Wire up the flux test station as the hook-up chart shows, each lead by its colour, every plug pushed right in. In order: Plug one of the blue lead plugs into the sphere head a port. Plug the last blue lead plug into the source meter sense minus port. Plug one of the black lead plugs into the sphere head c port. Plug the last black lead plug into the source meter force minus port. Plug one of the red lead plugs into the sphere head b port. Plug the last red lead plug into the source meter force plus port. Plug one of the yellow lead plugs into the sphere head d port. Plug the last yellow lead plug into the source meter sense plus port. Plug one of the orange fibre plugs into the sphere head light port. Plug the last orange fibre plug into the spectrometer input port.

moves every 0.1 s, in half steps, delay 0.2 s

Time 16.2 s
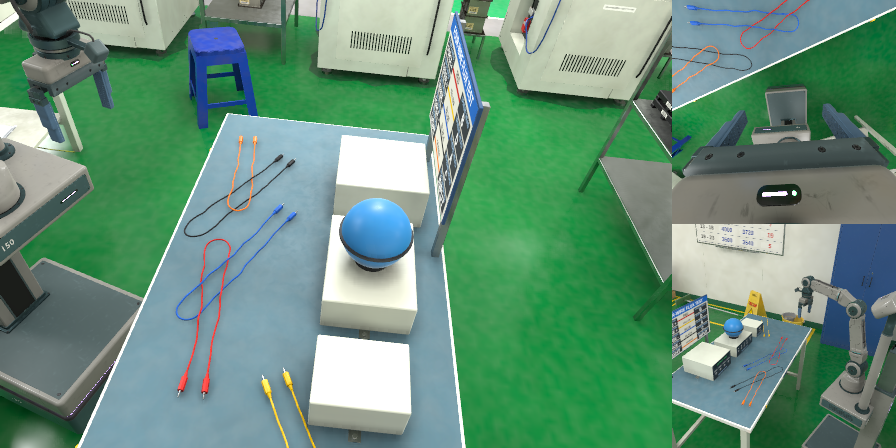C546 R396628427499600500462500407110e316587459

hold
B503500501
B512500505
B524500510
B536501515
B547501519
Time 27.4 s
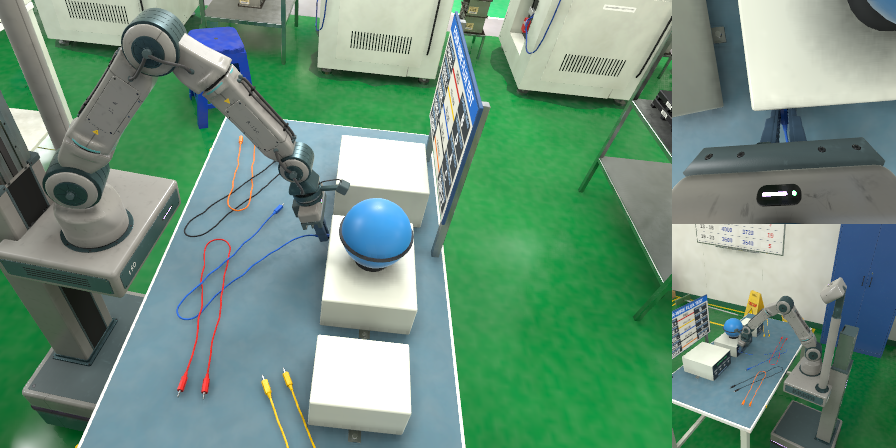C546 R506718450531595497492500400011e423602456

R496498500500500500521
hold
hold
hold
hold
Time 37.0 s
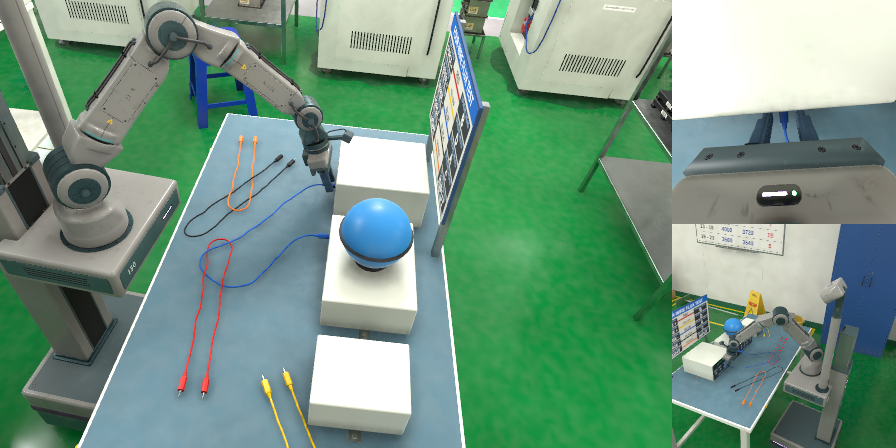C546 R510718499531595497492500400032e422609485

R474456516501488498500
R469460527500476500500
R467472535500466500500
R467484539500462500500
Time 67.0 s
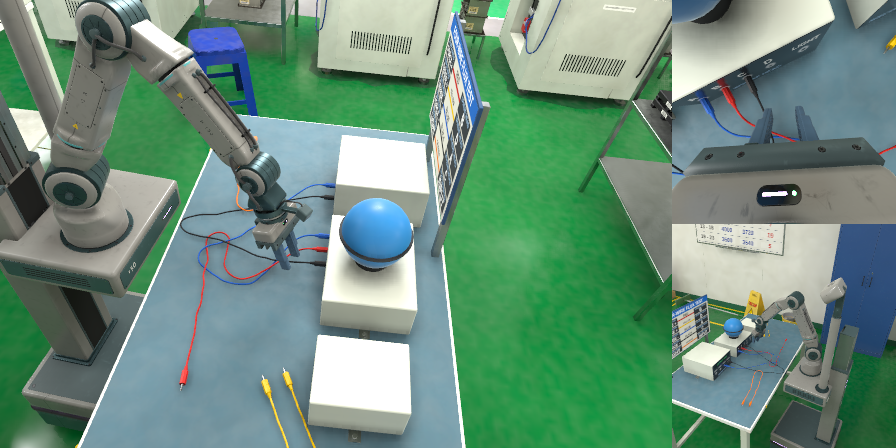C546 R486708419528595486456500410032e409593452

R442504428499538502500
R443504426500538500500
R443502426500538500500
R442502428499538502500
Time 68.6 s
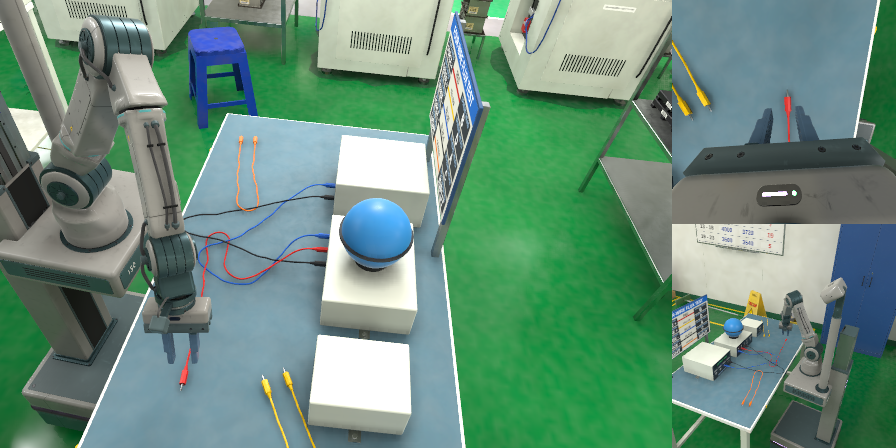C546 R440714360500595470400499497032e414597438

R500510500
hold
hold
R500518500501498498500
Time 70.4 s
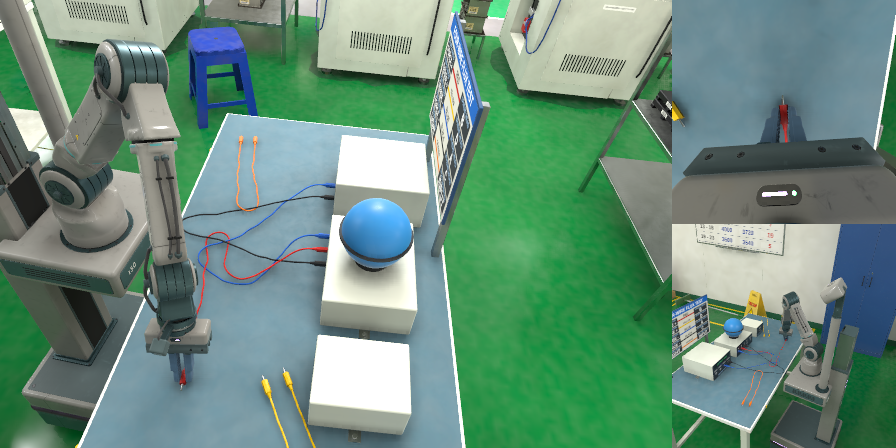C546 R439727359500595469400499498011e420603430

R504444513500492500500
R511424532500484500500
R522430558500478500500
R533458586500474500500
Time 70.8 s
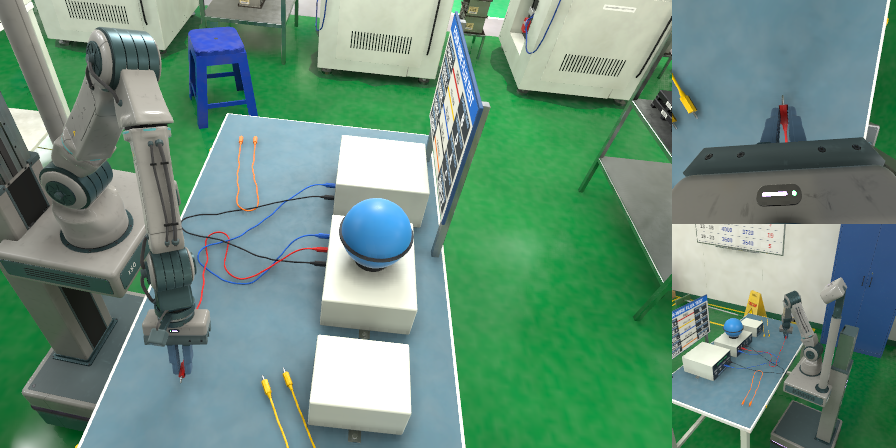C546 R439719360501595469400499494011e417600433

R540486603500474500500
R542496611502474501500
R542500611502472501500
R543500609500472500500e481492551
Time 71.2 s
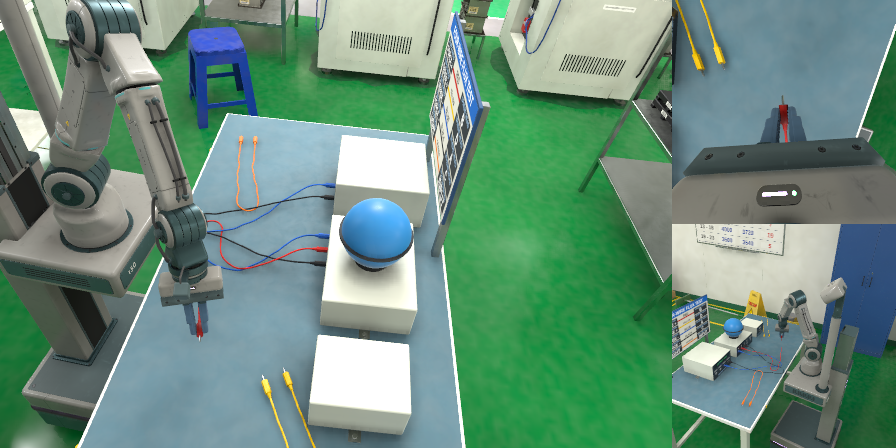C546 R445711376507595469402500478011e407593446

R543500609500474500500
R542500611500474500500
R540500610500474500500
R540500610500472500500
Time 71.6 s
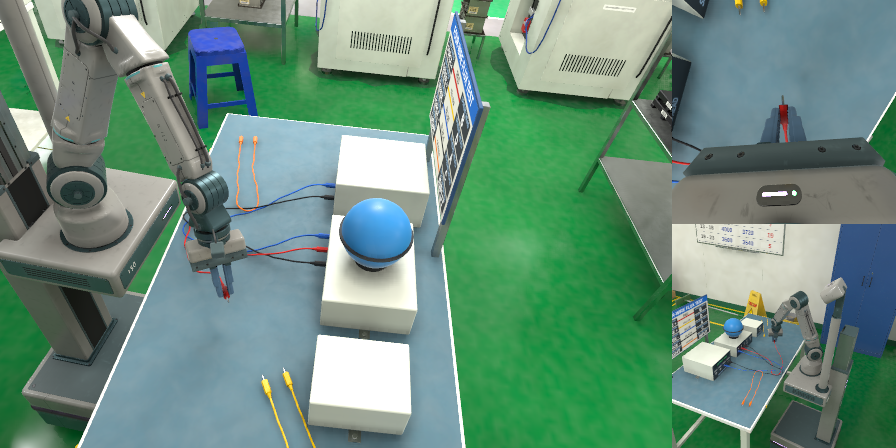C546 R455711402513595471410499457011e402591457

R542500611500472500500
R543500609500474500500
R543498609502474501500
R540498610503472499500
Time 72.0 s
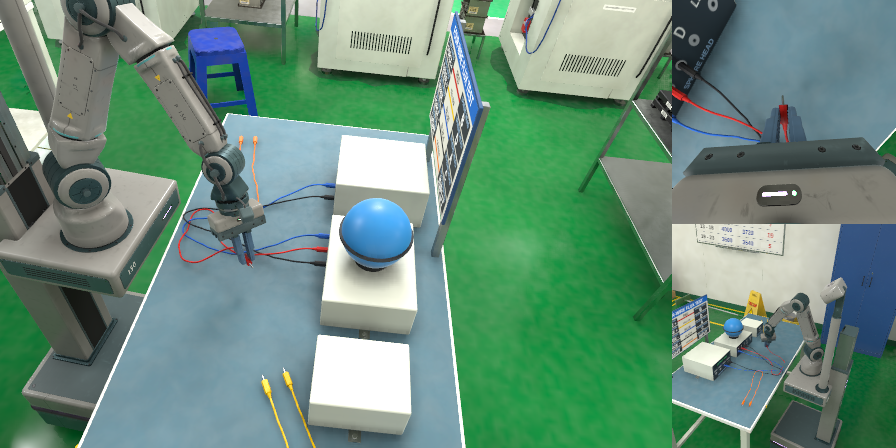C546 R464711425518595474420499440011e399590465

R540498610501472498500
R540500610500474500500
R542500611500474500500
R542500611501474498500
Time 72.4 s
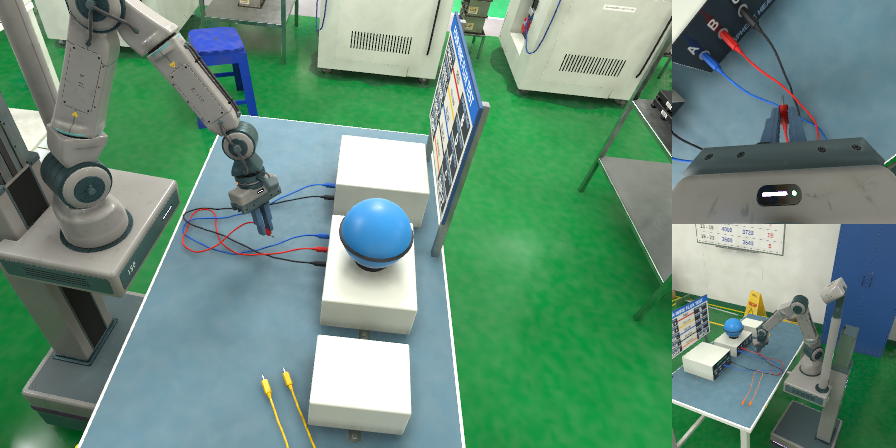C546 R471710445523595477431499427011e398591472

R540498610501472498500
R540498610500472500500
R543498609500472500500
R542498611500474500500
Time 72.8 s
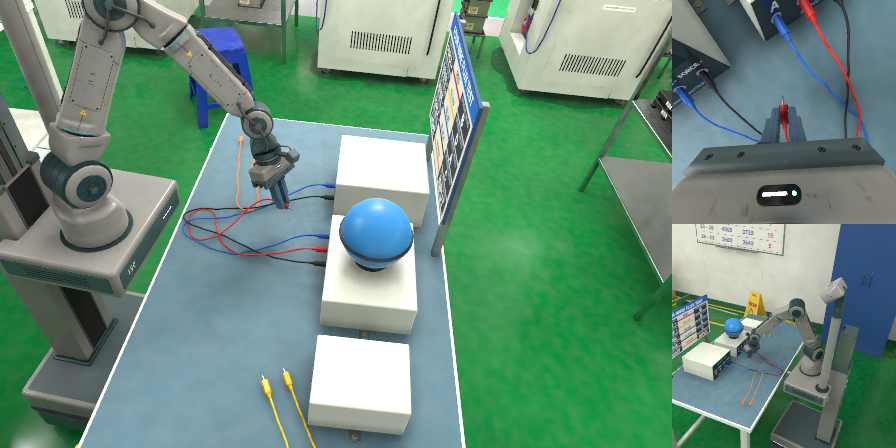C546 R481710472527595483449499414011e400594480

R540498610501474498500
R540498610501472498500
R541498608501472498500
R542500611500474500500
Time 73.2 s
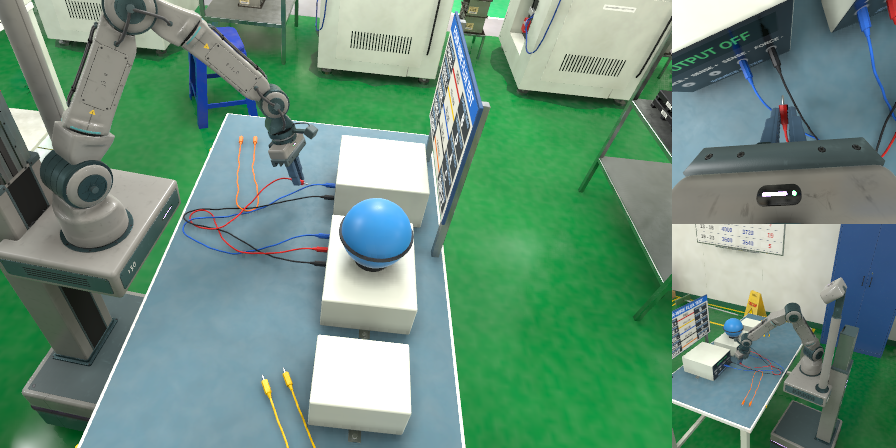C546 R489710495530595488466499406011e403599487

R546508604500474500500e532540539
R553520594501474498500e542548537
R551532566503480499500e546546528
R545536532503490499500
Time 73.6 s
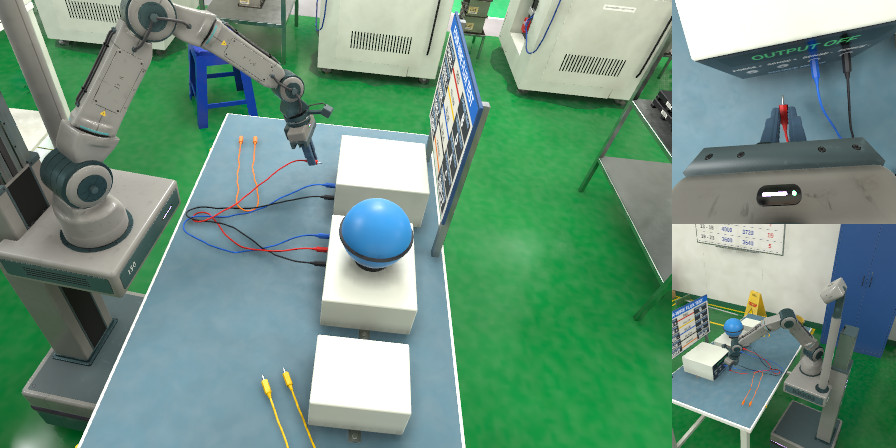C546 R497711515531595493483498402011e409606495

R529530506501496498500
R512514499
R503502499
hold
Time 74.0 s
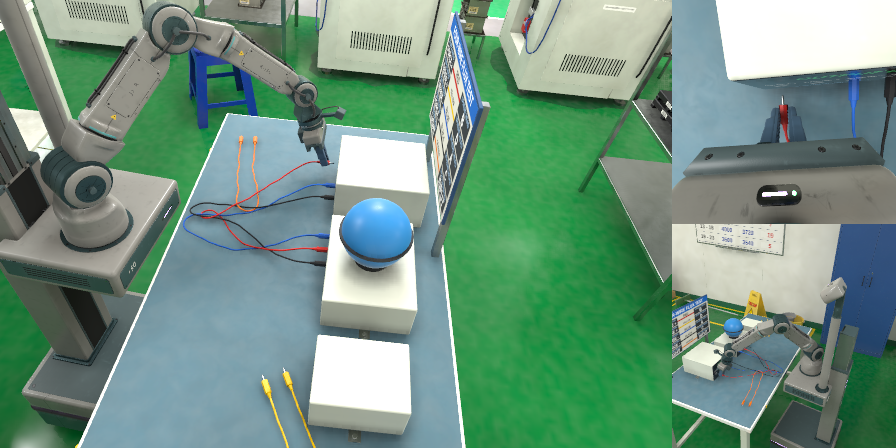C546 R506718524532595496492499400011e417614500

hold
hold
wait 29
R506498501
R515498501
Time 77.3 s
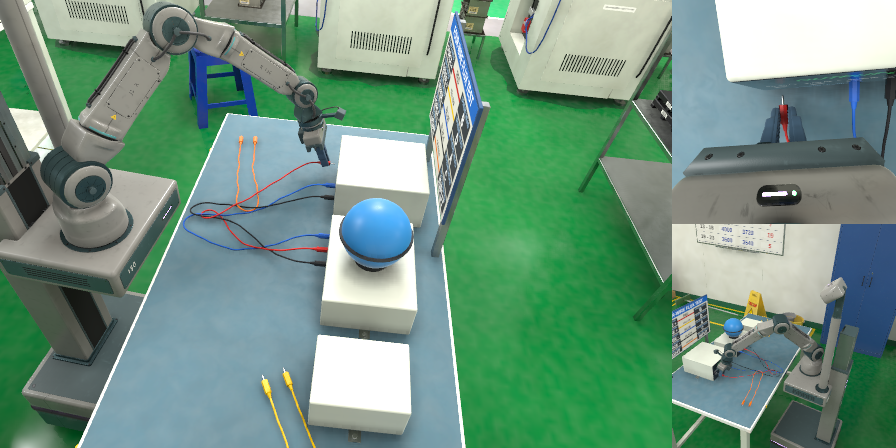C546 R506718524533594496492499400011e417614500

R521500499501500503500
R521500499
R520500497
R521498499
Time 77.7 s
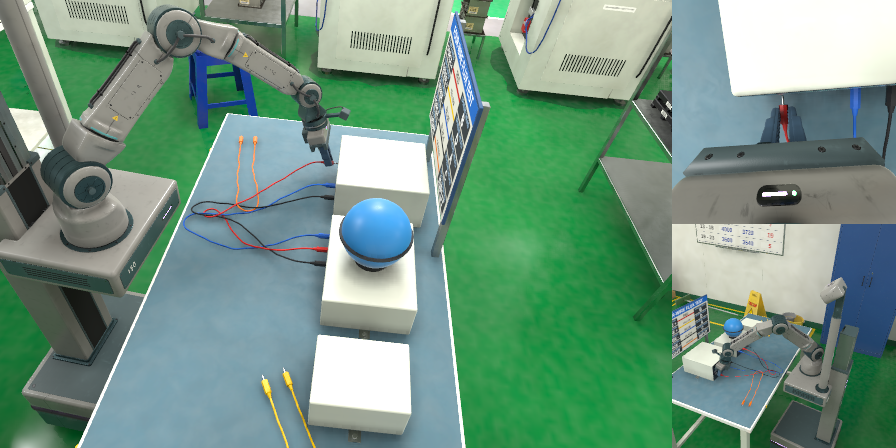C546 R509718524532595497492499400011e419615500

R523498498
R523498498
R523500498
hold
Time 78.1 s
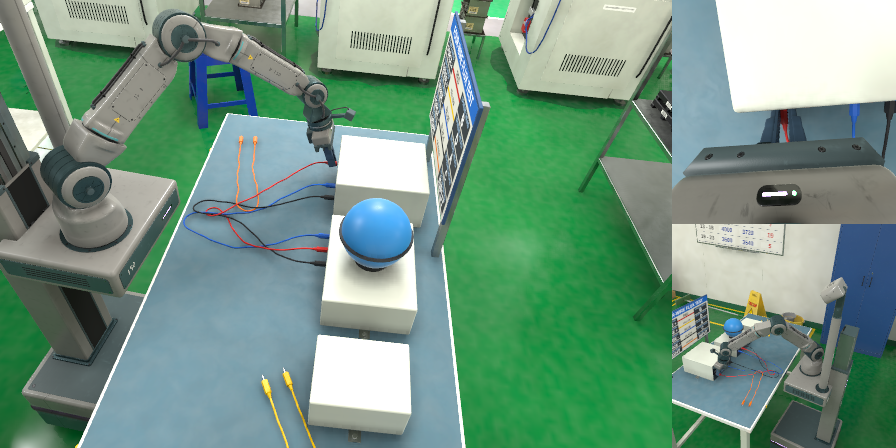C546 R511718524530595496492499400011e422617499

R507500499
R503500499
R498500499
R498498499
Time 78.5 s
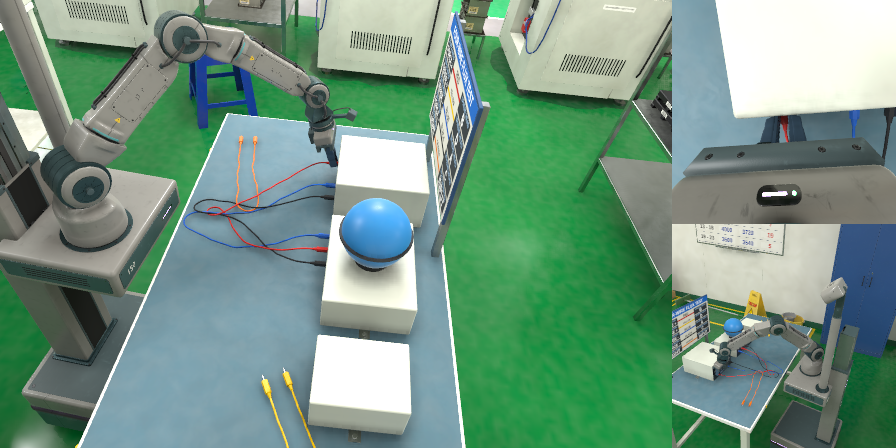C546 R512718524530595497492499400011e423618499

R498498499
R497498501
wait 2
R498498499500500500521
hold
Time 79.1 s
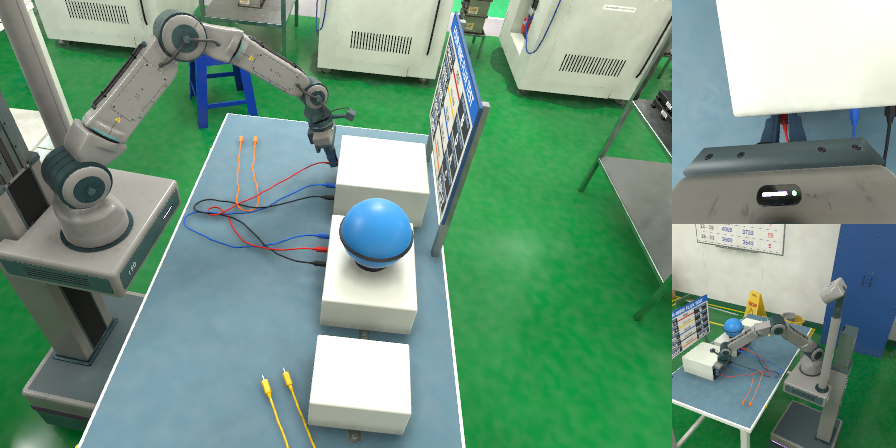C546 R512718524531595497492499400011e422617499

hold
hold
hold
hold
R493484501501500498500
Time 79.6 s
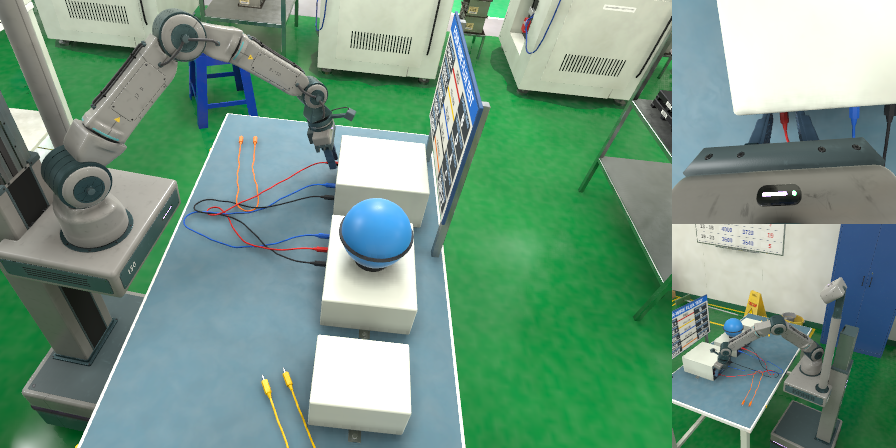C546 R512718524531595497492499400032e422617499

R485464495
R476450468499488502500
R474452437497476505500
R476470414499468506500
R480488402498466508500
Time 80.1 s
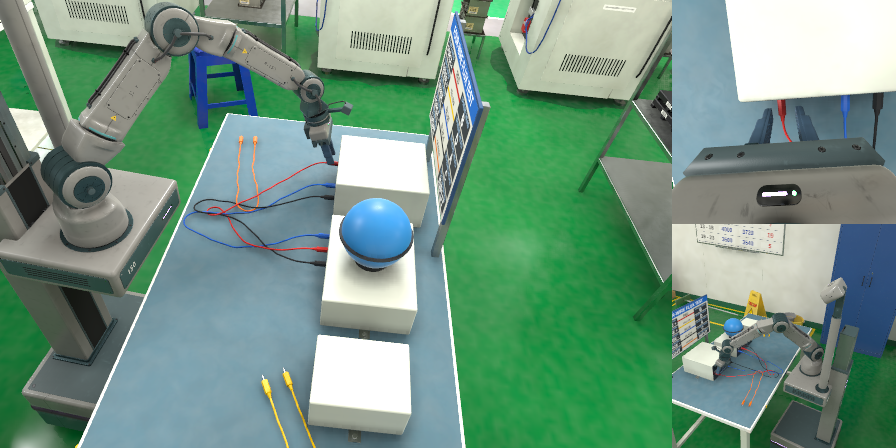C546 R510713523532595497493500400032e418612496

R484500395495464509500
R484502395494462508500
R483502397494462508500
R483502397494462508500
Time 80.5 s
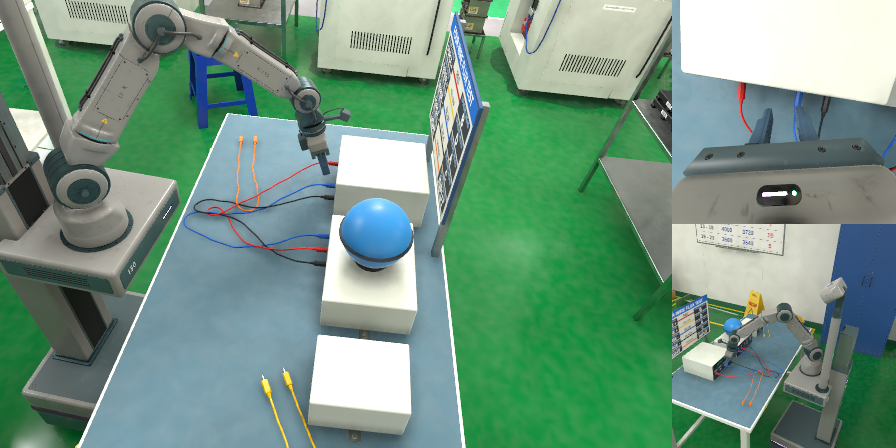C546 R505708502526596503520498402032e418603479

R484504395494462508500
R484502395495462506500
R482502394493462505500
R483502393493462505500
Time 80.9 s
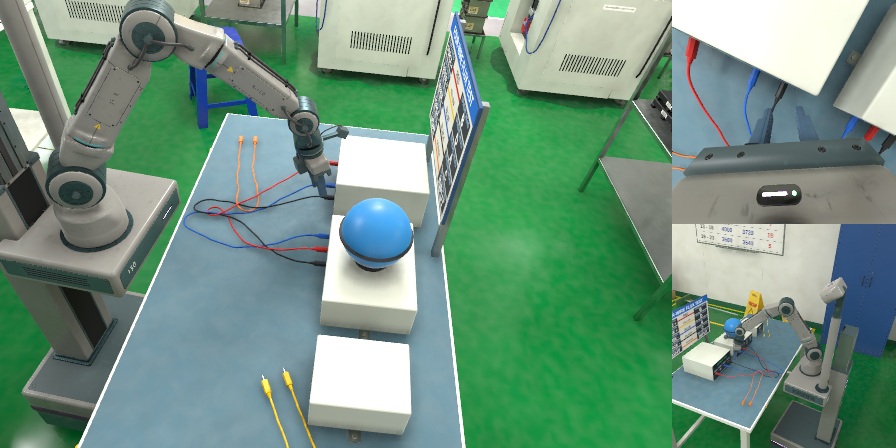C546 R502709480520598506546496411032e418600465

R483502393493462505500
R485502393491464504500
R485502393491464504500
R484502395491462504500
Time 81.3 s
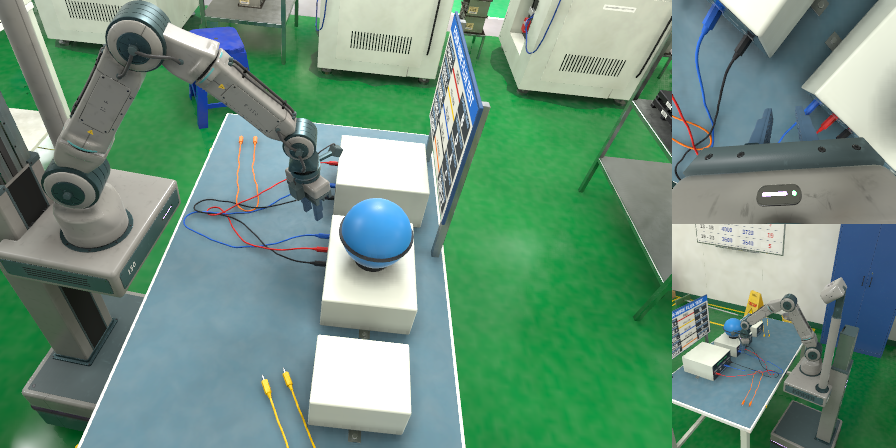C546 R499709461515599506566495425032e418598452

R485502392489462504500
R485502393490462502500
R485502393490462502500e497504462
R485502392490462502500
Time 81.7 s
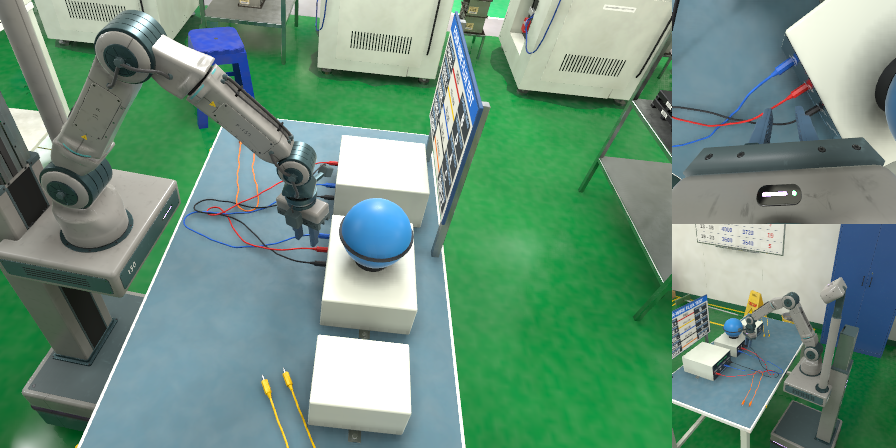C546 R495710436510599503586493449032e418599442

R486502394489464499500
R485502393489464499500
R485500392489462499500
R487502393489462499500
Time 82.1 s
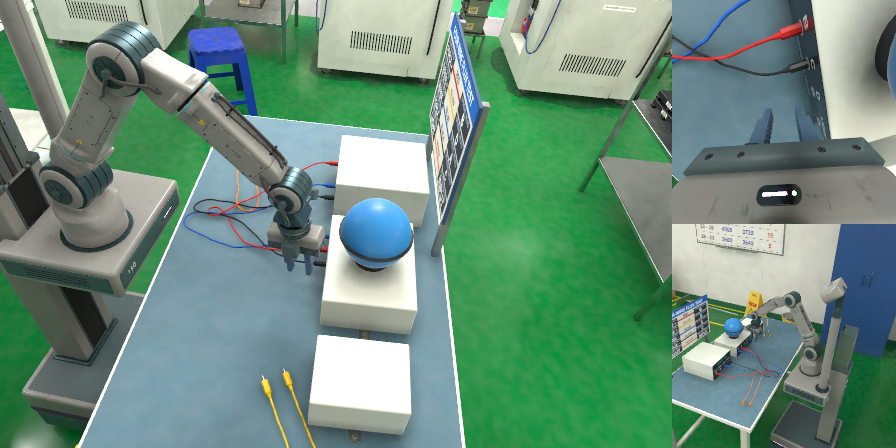C546 R492710413510600499596491475032e417600433

R486502394490462497500
R486500394490462497500
R486500394490464497500
R489504393491464495500
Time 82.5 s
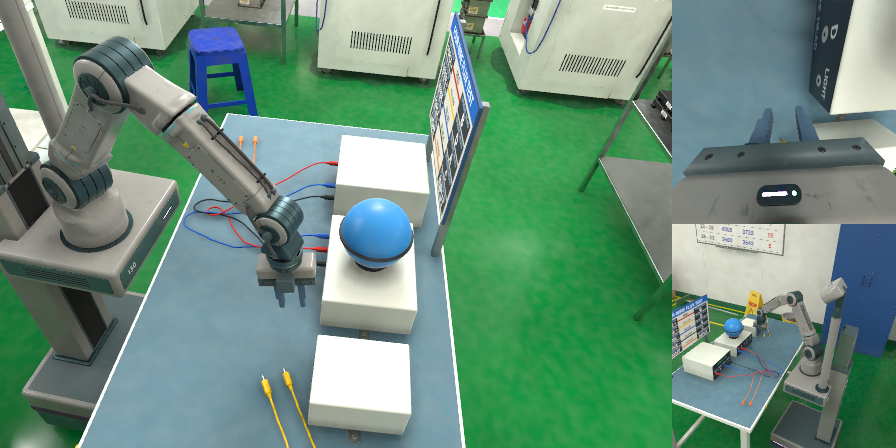C546 R490710391511599495599489503032e415602423

R491516399493464496500
R494530410493466496500
R501540440495478497500
R506540471
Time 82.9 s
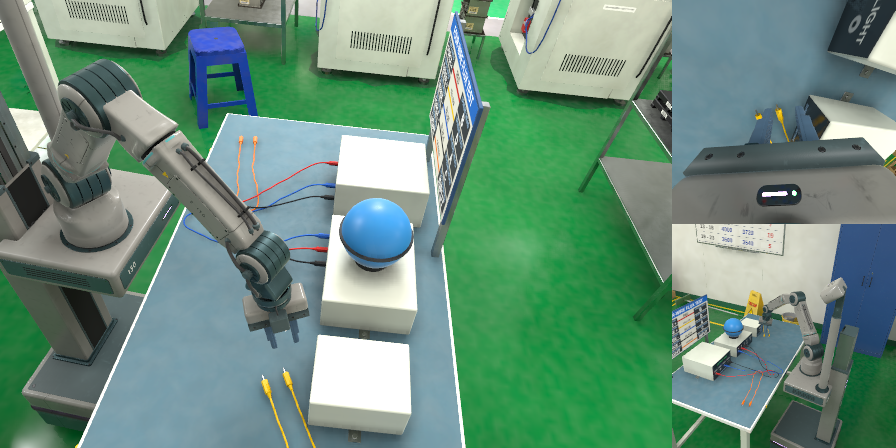C546 R487712369515599494595487530032e413606410

R505526494498498499500
hold
hold
hold
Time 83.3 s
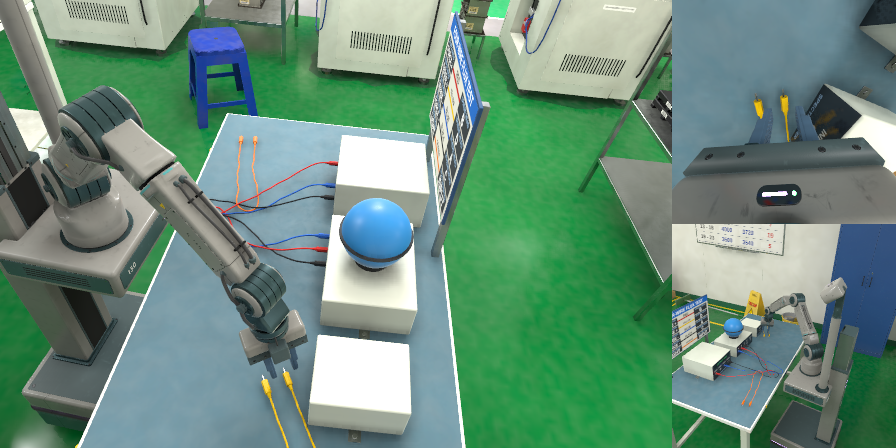C546 R488719361517598493591487539032e415612403

R504520497501500498488
R508538497502500496500
R509544496
R506534496503502499500
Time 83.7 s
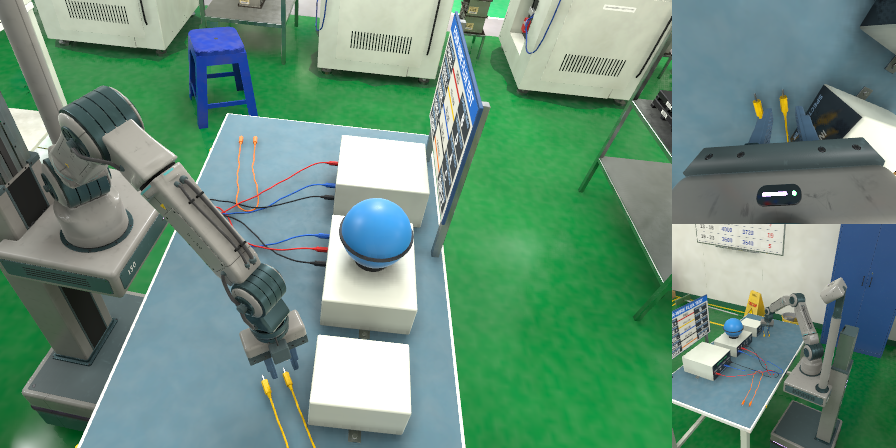C546 R488720361518598493591486540021e415612403

R500518496505502503500
R493508496509504509500
R488502496515506514500
R485502495520510519500
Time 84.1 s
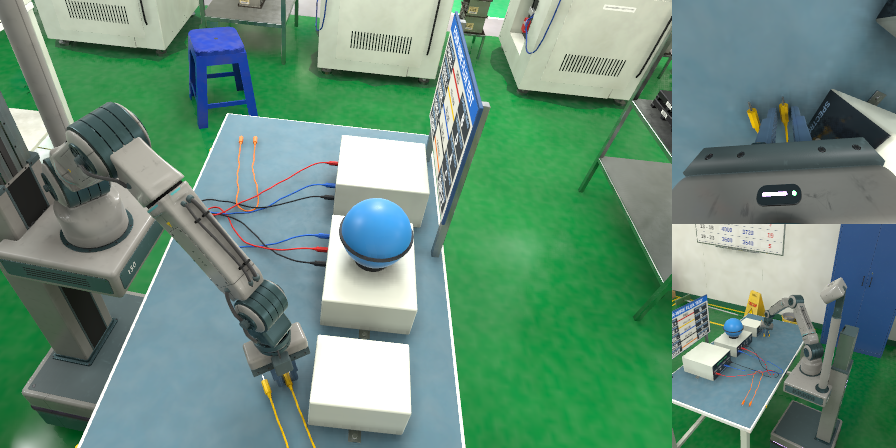C546 R489728360518598495591485539020e418617399

R482502491523510521500
R483500494524510519500
R485498495523510516500e516536481
R485500495520510514500e515534483
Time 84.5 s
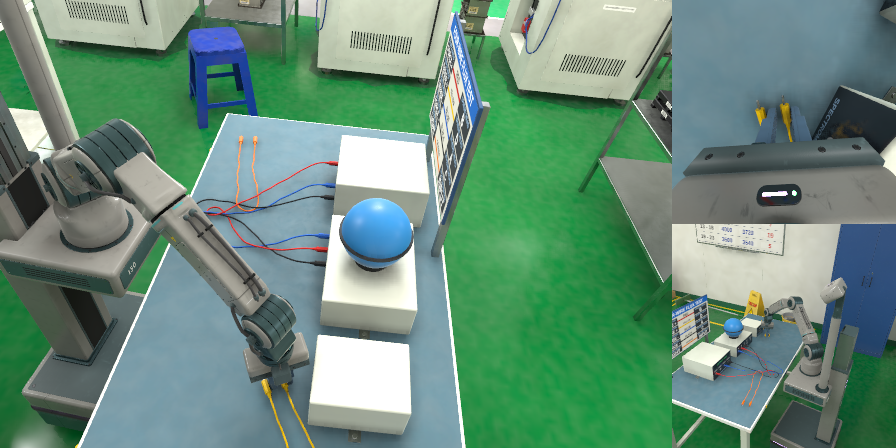C546 R486728359505600507595493532020e420622395

R488500496516508513500
R493500496511506510500
R496500498
R497502501502500501500
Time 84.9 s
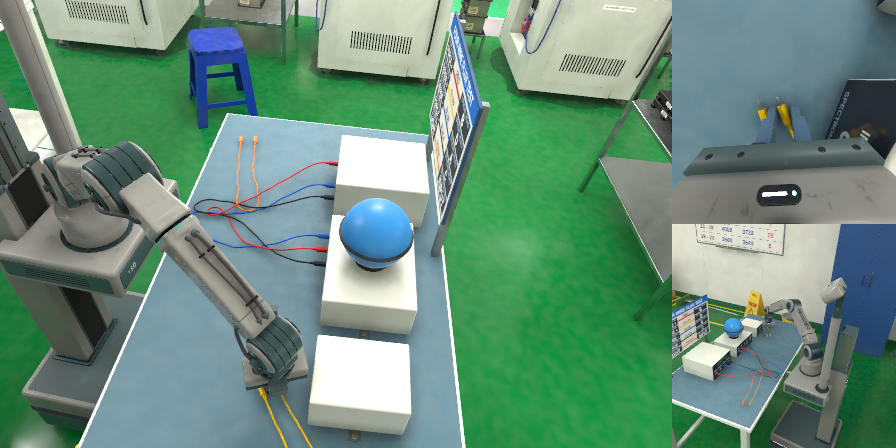C546 R483728358496598522597499524020e423629391

R500500500
hold
hold
hold
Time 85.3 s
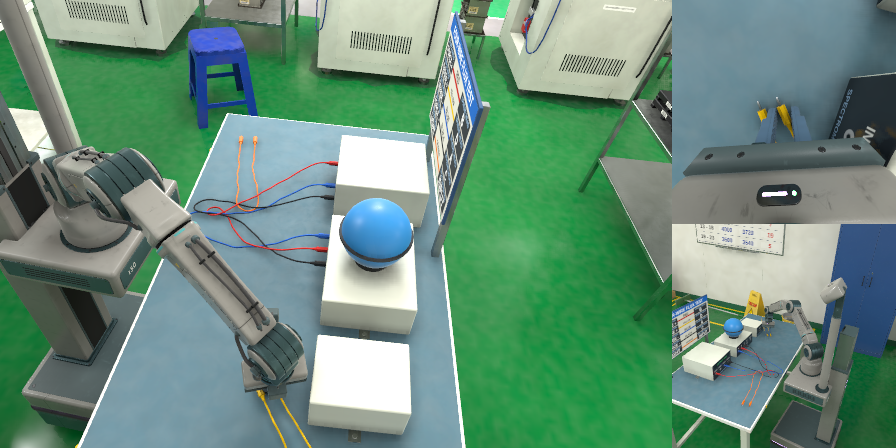C546 R483728357494597524597500523020e423631391

hold
hold
hold
R500500500500500500480
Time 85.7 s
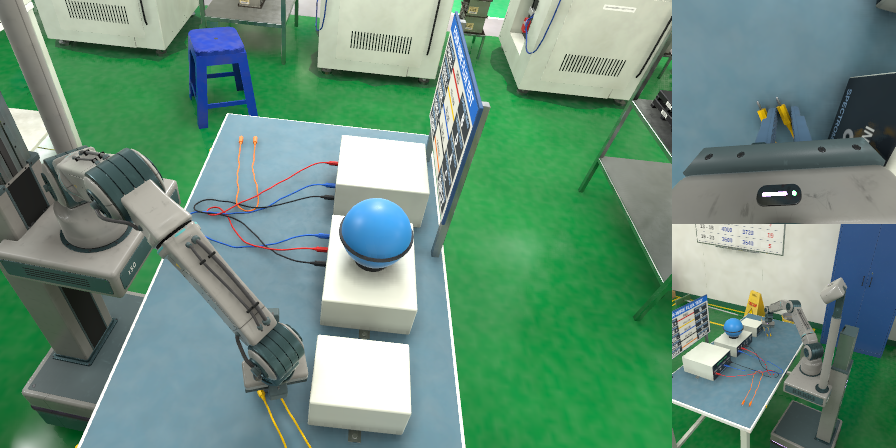C546 R483728357494597524597500523020e423631391

hold
hold
hold
hold
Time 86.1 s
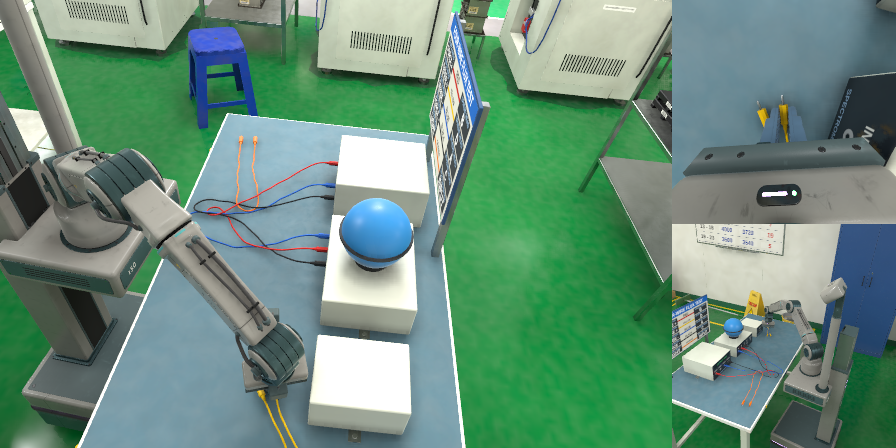C546 R483728357494597524597500523012e423631391

hold
R498480499500502500500
R499460502500506500500
R499448506500518500500
R503450513500530500500
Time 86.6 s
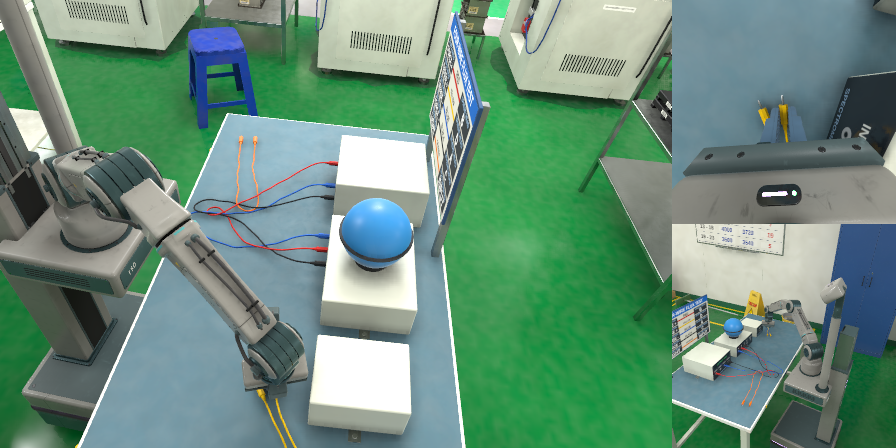C546 R483726357494597524597500522011e423630391

R505454521502538501500
R505458530502540501500
R505470538500540500500
R506480546500538500500
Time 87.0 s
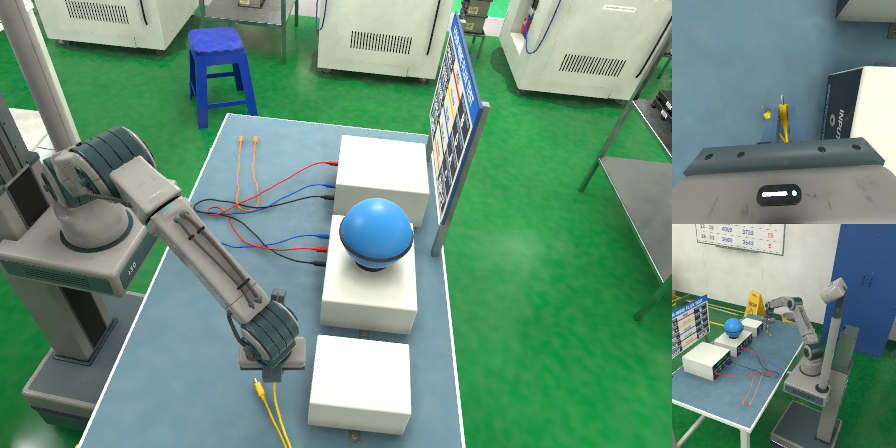C546 R484717360499597525600500504011e420623394

R508488551501538498500
R508494551503538499500
R508496551502540501500
R509498549500540500500
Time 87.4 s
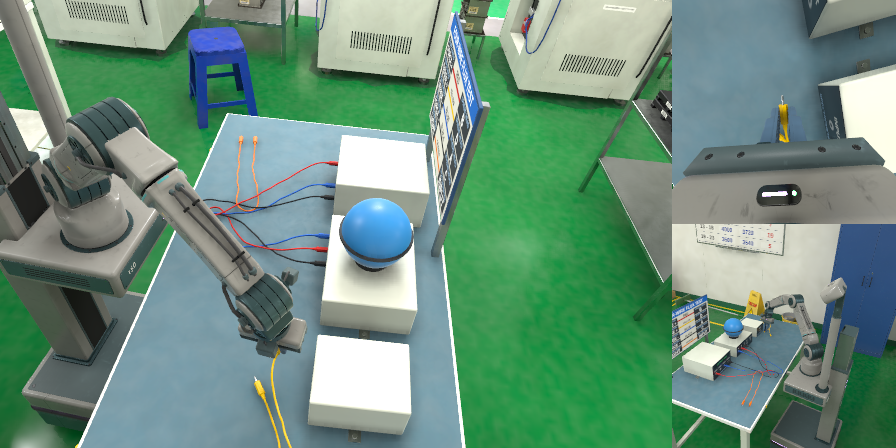C546 R485712370507597524596500472011e417615401

R509498549500538500500
R506498550500538500500
R508500551500538500500
R508498551500538500500
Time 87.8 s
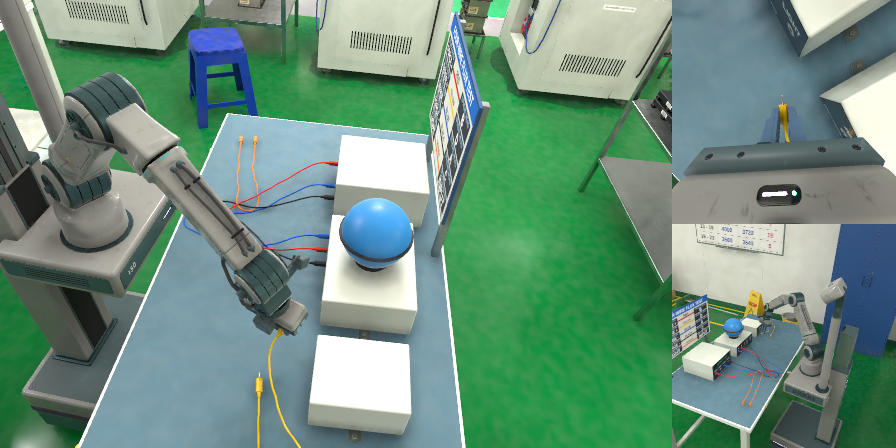C546 R487711380513597521584500446011e416609409

R507498548501540498500
R507500548501540498500
R507498548500538500500
R508498551502538501500
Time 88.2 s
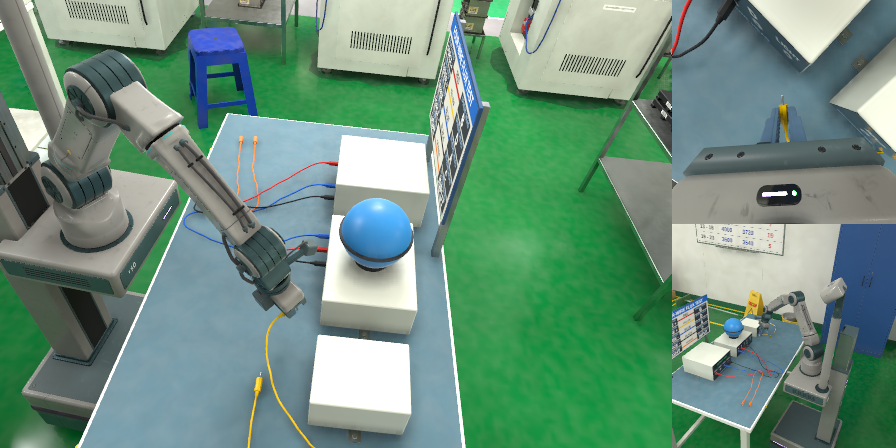C546 R488711390518597517568500427011e414604417

R506498550502538501500
R506498550500538500500
R507500548500538500500
R507500548500540500500
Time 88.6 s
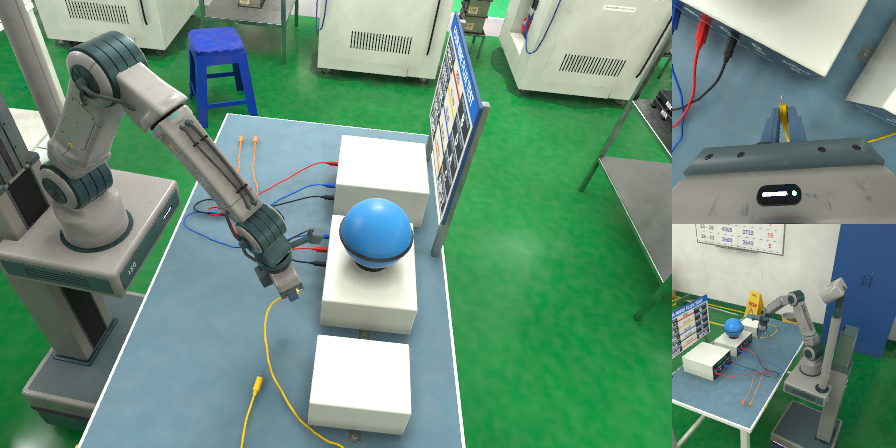C546 R489711400523597512545500411011e413600425

R510504547500540500500
R512506547500538500500
R519516541500538500500
R524524532500536500500
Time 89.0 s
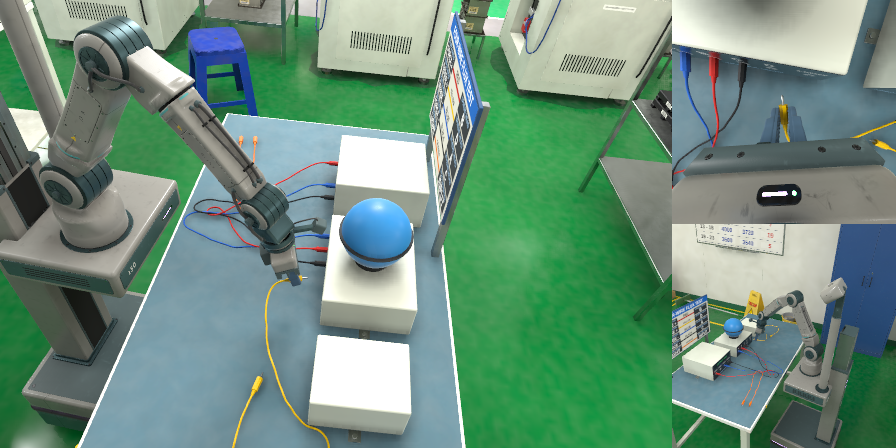C546 R491711411525597503514500401011e413597435

R528532521500524500500
R527532509501512498500
R517520502
hold
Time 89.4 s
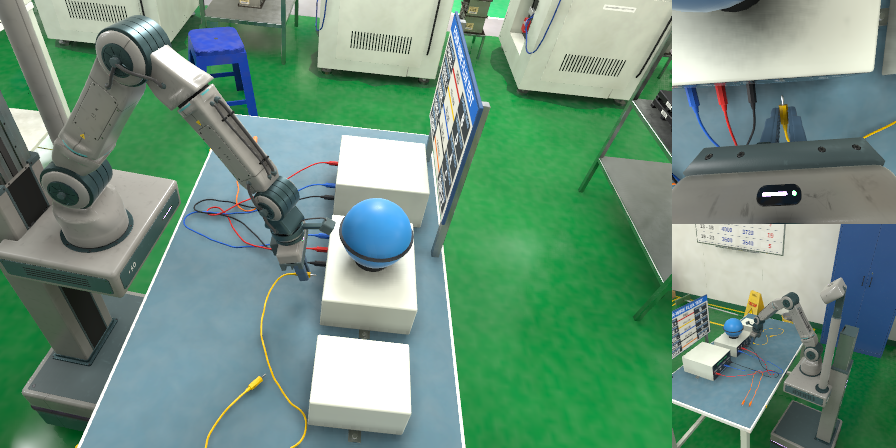C546 R496717417525597498493500400011e419599442

R500500500
hold
hold
hold
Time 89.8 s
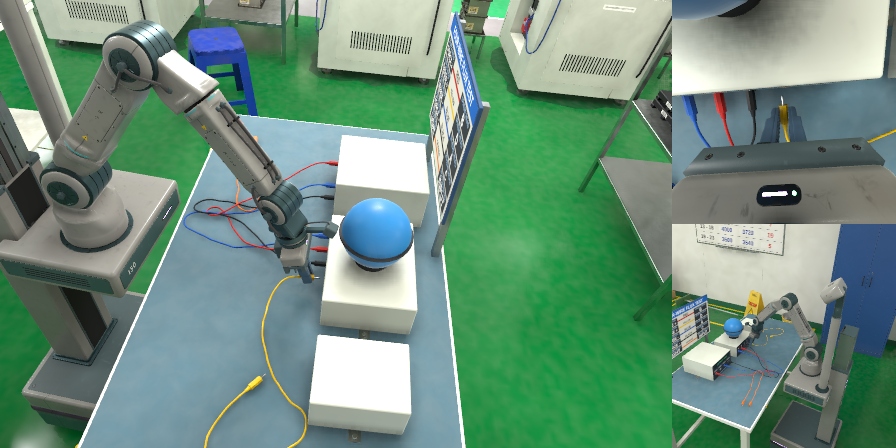C546 R497718417526597498492500400011e421601441

R507500499499500502500
R514500498e515508510
R519500498501502503500
R519500498501502503500
R520500497
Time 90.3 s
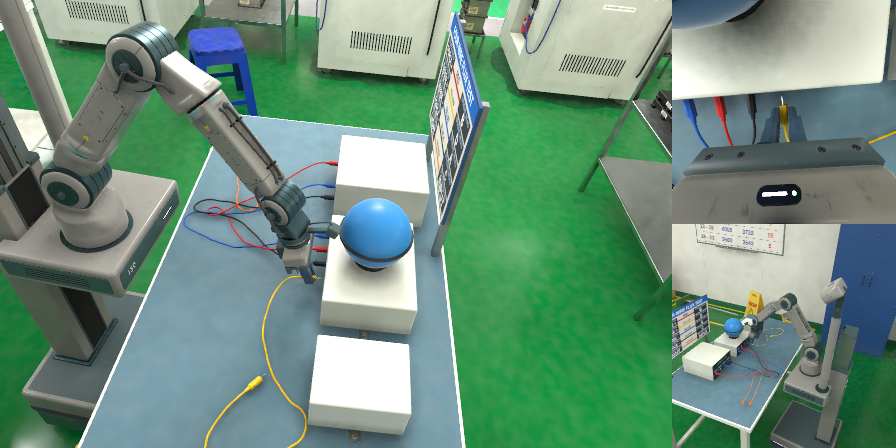C546 R498718417525597498492500400011e423602442

R520500497
R524500497500500500500
R524500497
hold
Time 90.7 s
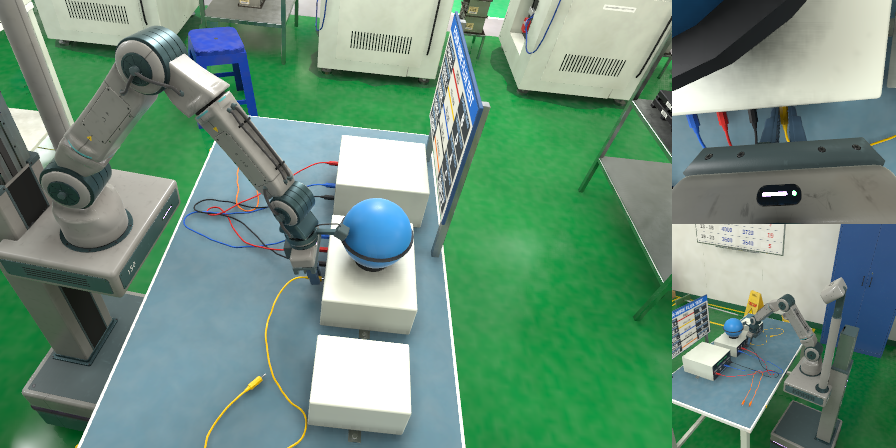C546 R502718417523597498491500400011e426604443

hold
R508502497
R503502499
R500502500
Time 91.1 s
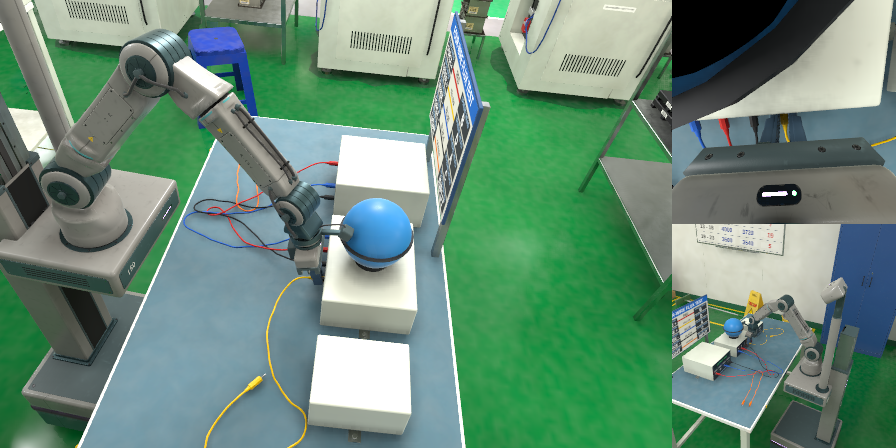C546 R503718417522598498492500400011e427605443

R498502499
hold
hold
R498500499500500500520
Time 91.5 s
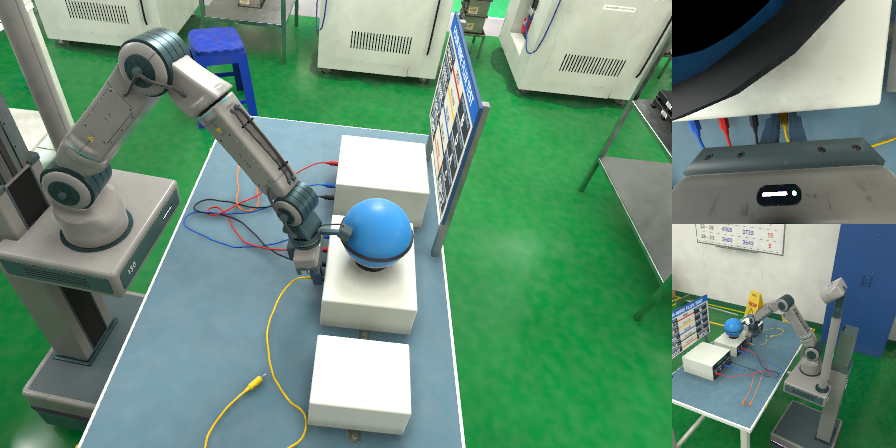C546 R503718417523597498491500400011e426604443

hold
R498500499
hold
hold
